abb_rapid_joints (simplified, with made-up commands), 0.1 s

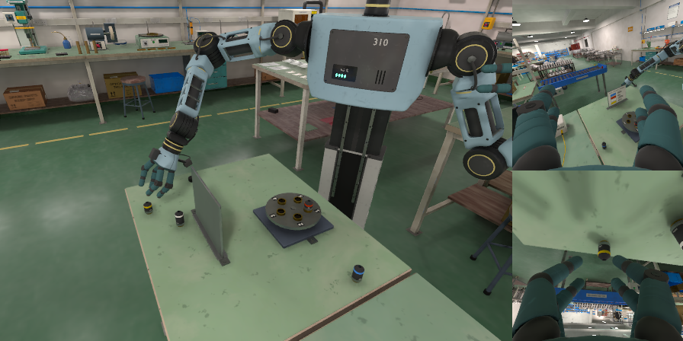R joints 14 82 -50 102 -149 39 162, 462 -497 79, 52 -26 -82, 38 92 -5, 40, tips 18 -28 131, 19 28 131, -19 28 131, -19 -28 131. L joints -1 22 61 135 -58 99 -128, 310 289 476, 49 -87 -7, -87 -47 -16, 112, tips 19 66 131, 19 -66 131, -19 -66 131, -19 66 131. Torso joints 795. Base. Camera 975 134 596, -76 -40 -51, -47 88 2
T_ROB_R: MoveAbsJ [14.2,82.2,-50.2,101.6,-149.1,39.3,161.7], v10, fine, tool0;
T_ROB_R: g_MoveTo 39.9;
T_ROB_R: Set_thumb [18.1,-27.9,131.0];
T_ROB_R: Set_index [18.6,28.2,131.2];
T_ROB_R: Set_middle [-18.6,27.5,130.8];
T_ROB_R: Set_ring [-18.6,-27.9,130.7];
T_ROB_L: MoveAbsJ [-1.1,22.1,60.7,134.5,-57.5,98.9,-127.8], v10, fine, tool0;
T_ROB_L: g_MoveTo 111.7;
T_ROB_L: Set_thumb [18.6,66.1,131.0];
T_ROB_L: Set_index [18.6,-66.2,131.0];
T_ROB_L: Set_middle [-18.6,-66.2,131.0];
T_ROB_L: Set_ring [-18.6,66.1,131.0];
Set_torso [794.7];
Set_base [0.0,0.0,0.0];

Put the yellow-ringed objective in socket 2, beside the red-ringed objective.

T_ROB_R: MoveAbsJ [19.3,79.8,-52.8,98.0,-148.2,37.6,161.3], v300, fine, tool0;
T_ROB_R: Set_index [18.6,28.2,131.1];
T_ROB_R: Set_ring [-18.6,-27.2,130.9];
T_ROB_L: MoveAbsJ [-1.1,22.1,60.8,134.6,-57.4,98.9,-127.7], v10, fine, tool0;
Set_base [-0.1,0.1,0.0];
